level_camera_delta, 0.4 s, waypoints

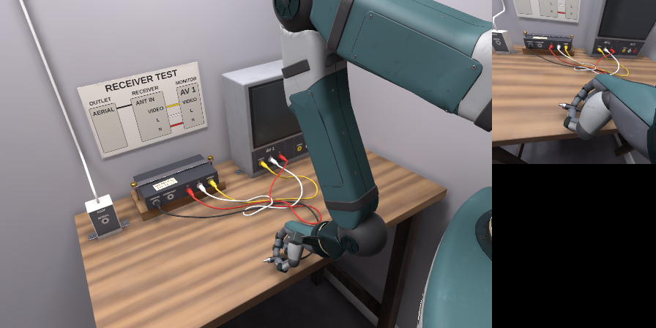R 17 547 499, -57 82 -5, -7 2 100, 1, tips 18 34 106, 19 56 108, 6 44 64. Camera 568, -4 52 86, 100 8 0

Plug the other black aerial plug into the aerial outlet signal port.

R444471506483507509499t500508496i501492496m500500499
